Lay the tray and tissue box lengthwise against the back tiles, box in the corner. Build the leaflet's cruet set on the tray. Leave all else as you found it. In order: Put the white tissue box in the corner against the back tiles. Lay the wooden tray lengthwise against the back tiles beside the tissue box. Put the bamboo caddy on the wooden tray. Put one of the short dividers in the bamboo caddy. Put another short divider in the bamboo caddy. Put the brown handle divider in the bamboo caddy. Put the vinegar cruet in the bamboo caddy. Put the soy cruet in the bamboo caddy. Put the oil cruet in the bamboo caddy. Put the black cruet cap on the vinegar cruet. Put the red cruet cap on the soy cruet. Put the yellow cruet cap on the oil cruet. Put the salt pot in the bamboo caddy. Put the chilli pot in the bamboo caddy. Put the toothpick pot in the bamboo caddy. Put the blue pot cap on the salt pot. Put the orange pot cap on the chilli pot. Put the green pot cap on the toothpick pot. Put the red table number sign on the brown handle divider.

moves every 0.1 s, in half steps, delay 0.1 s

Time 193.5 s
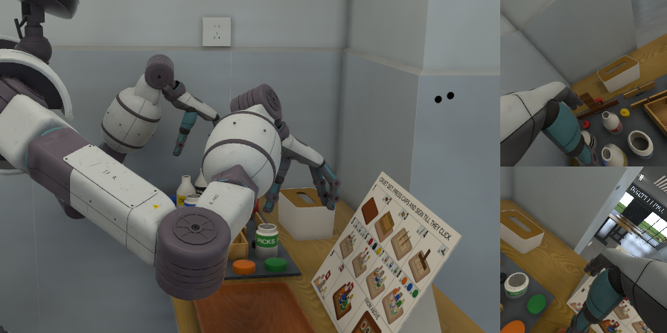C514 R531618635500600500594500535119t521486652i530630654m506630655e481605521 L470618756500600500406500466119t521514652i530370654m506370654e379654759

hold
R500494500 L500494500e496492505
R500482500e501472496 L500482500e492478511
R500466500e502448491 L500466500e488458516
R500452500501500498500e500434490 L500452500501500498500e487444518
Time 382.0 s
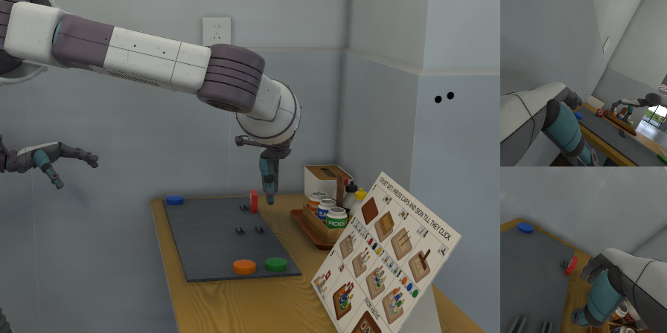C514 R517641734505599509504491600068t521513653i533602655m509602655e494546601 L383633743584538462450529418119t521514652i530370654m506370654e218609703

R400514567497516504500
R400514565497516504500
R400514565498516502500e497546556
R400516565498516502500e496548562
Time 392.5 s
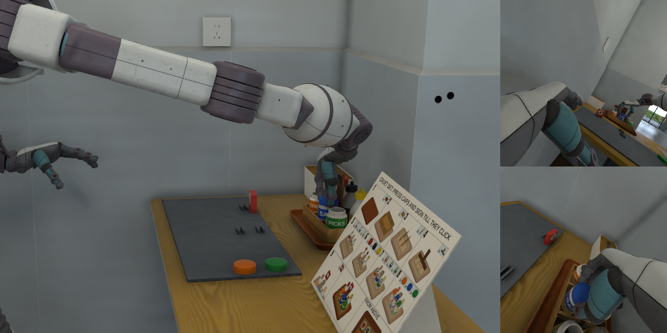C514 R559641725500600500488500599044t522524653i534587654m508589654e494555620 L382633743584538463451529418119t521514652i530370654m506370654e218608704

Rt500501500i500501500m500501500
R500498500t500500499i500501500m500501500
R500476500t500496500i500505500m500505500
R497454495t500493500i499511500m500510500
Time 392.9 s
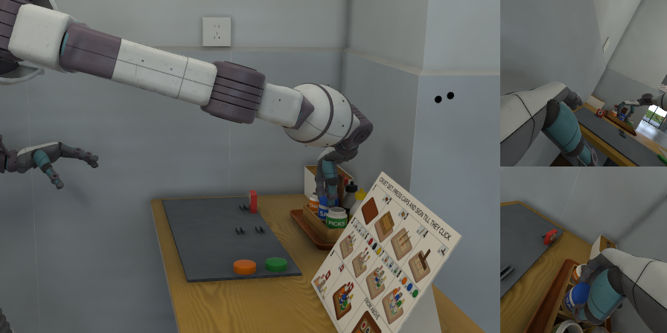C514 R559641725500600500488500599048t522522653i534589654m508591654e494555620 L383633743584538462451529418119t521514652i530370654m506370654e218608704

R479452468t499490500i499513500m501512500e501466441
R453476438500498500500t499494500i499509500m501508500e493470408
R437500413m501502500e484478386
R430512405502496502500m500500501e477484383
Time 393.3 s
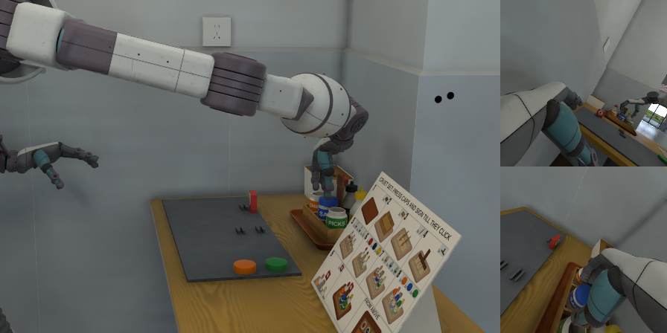C514 R555634720501600499488501599068t521513653i534601654m509603654e494550610 L383633744584538462451529418119t521514652i530370654m506370654e218608705

R427522401t500501500e472486386
R425524401502496502500e467486389
R427518403e463480395
R425522401500496502500e461480402
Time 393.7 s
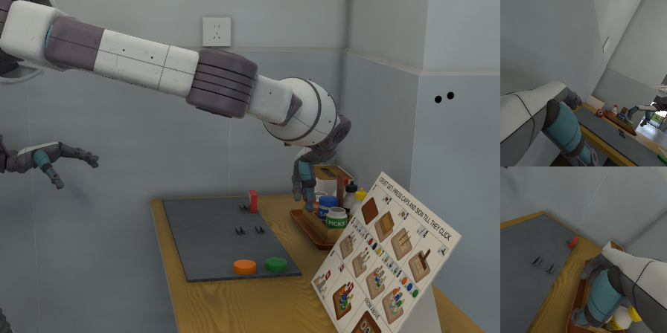C514 R540636698501600501486499599068t521514653i533602654m509603655e489546587 L383633743584538462451529418119t521514652i530370654m506370654e218608705

R427520401e458478408
R427522401499496504500e456476412
R429518403e455472418
R427522403500496502500e454468422
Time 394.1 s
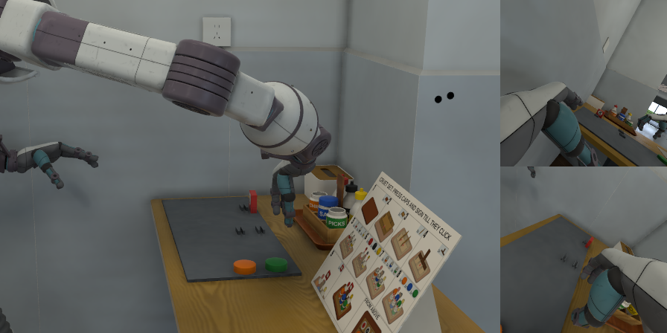C514 R525640679501600501483499599068t521514653i533602654m509603655e481541567 L383632743584538462451529418119t521514652i530370654m506370654e218608705

R427520403500496502500
R427518403500496502500
R428518405
R436522410500496502500
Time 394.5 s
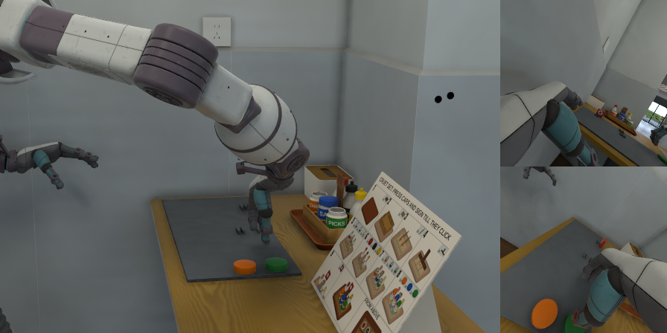C514 R513643662501600501481500598068t521514653i533602654m509603655e471535552 L383633743584538462450529418119t521514652i530370654m506370654e218608705

R454532436
R475540466
R490532488
hold
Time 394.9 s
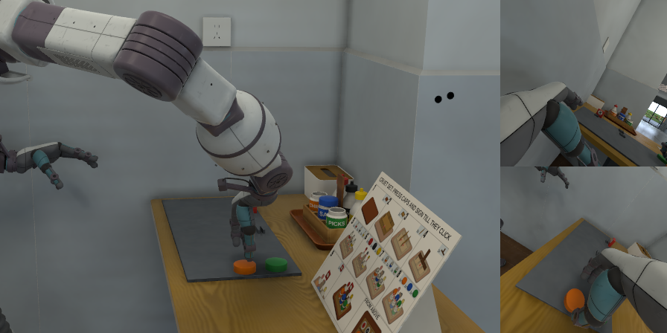C514 R503649648500600501480499598068t521514653i533602654m509603655e465530545 L382633743584538462451529418119t521514652i530370654m506370654e218608705

R500502500
R498500500
hold
hold
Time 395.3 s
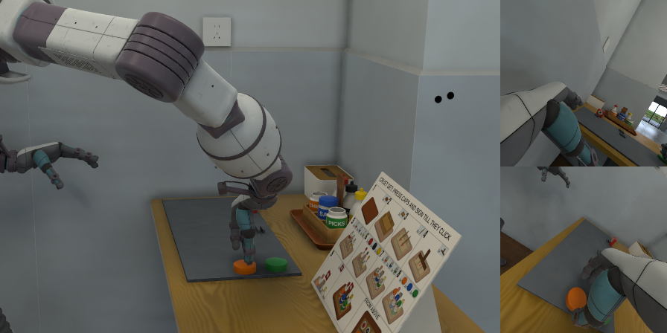C514 R502651648500600500480500598068t521514653i533602654m509603655e466530545 L383633743584538462451529418119t521514652i530370654m506370654e218608705

hold
R500518500t500504500i500496500m500496500
R498532500t500505500i500495500m500495500
R498542500t500505500m500495500
R500534500t500504500i500495500m500495500
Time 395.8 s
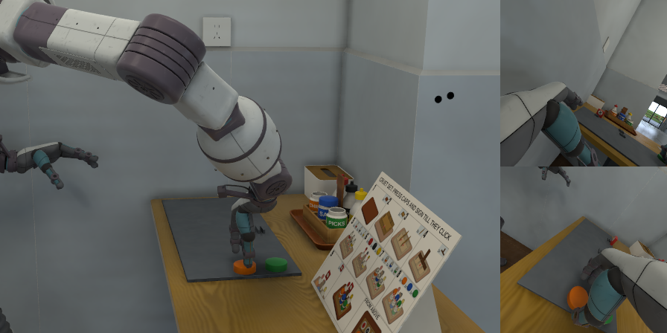C514 R502654648500600500480500598063t521516653i533599654m509600655e466532546 L382633743584538462450529418119t521514652i530370654m506370654e218608704

R500522500t500504500i500495500m500495500
R498510500t500504500m500495500
Rt500504500i500496500m500495500
Rt500504500i500496500m500495500
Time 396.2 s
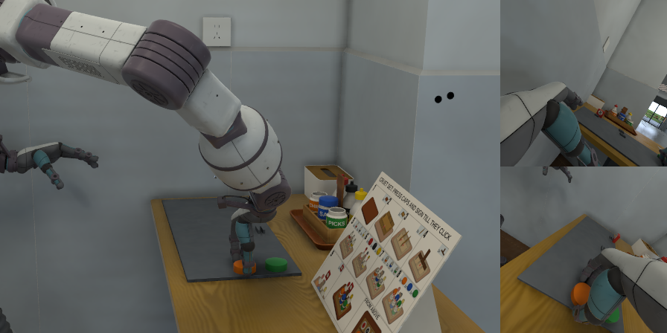C514 R502659648500600500480500598052t522521653i533594654m509594655e468534548 L383633743584538462451529418119t521514652i530370654m506370654e218608704

Rt500504500i500496500m500495500
Rt500499500i500496500m500500499
Ri500496500
Rt500501500i500501500m500499499
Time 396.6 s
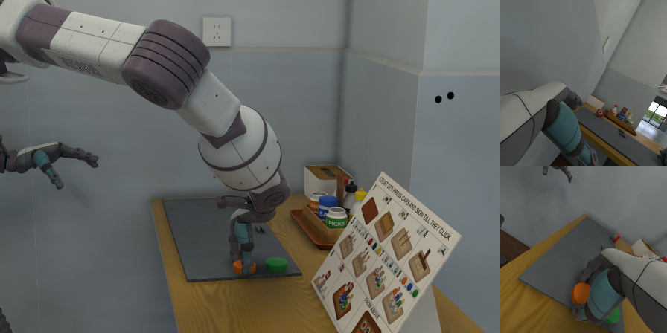C514 R502659648500600500480500598047t522522653i533590654m509591655e468534547 L383633743584538462451529418119t521514652i530370654m506370654e218608705

Rt500507500i500499500m500496500
Rt501513498i500497499m500493499
Rt501516498i500494499m500492499
R502498502m500492498
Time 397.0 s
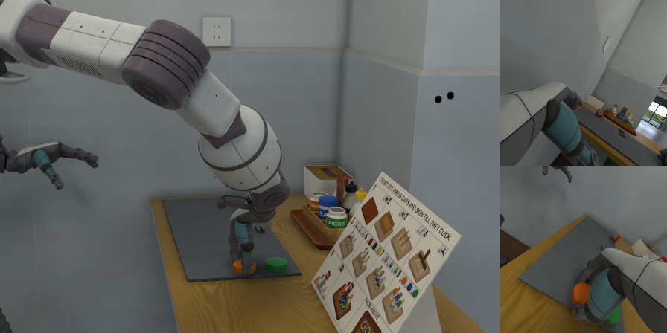C514 R502659648500600500480500598046t522523653i533589654m509590655e468534547 L383633743584538462451529418119t521514652i530370654m506370654e218608705

R504484513500502500500i499493499m500491498
R507468530500504500500
R512464563502508500500
R517470592504512499500i499494499
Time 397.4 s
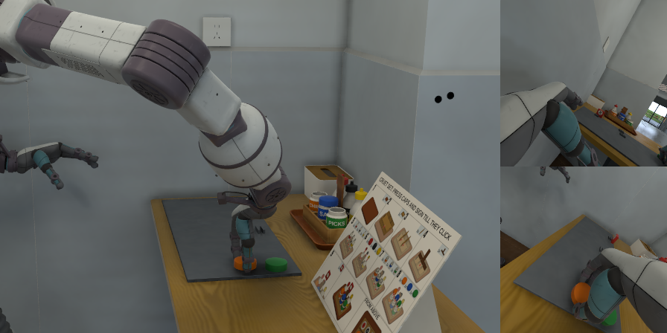C514 R503656650500600500481500598045t522524653i534588654m509590655e468533548 L383633743584538462451529418119t521514652i530370654m506370654e218608705

R522478611504514499500
R524478611504516499500e536526551
R526476612504516499500e538522555
R527474610504516499500e537520557
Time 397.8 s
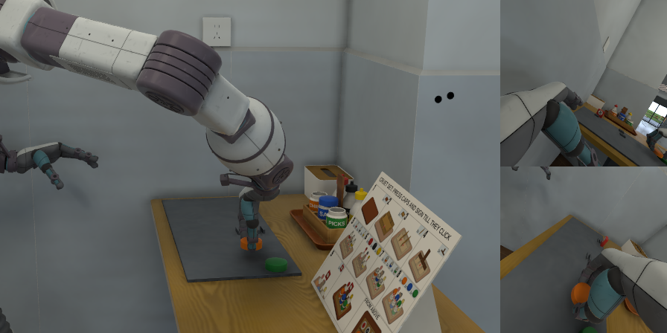C514 R506651670500600503490497599045t522524653i533588654m509590655e474538555 L383633743584538463451529418119t521514652i530370654m506370654e218608704

R531476608504514499500e537524561
R537476605506516499500e536522565
R548474605506516499500e536518567
R550476601506516499500e533516568
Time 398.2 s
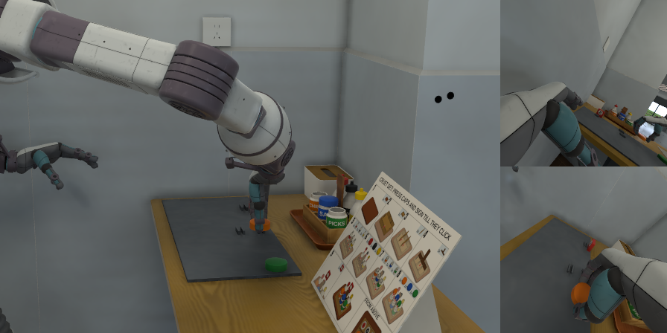C514 R513646692500600506501494600045t522524653i533588654m509590655e481543568 L383633743584538463451529418119t521514652i530370654m506370654e218608705

R557478597505516497500e533518572
R566472592505516497500e529514572
R571476587504516499500e526514573
R577476584506516499500e525512573
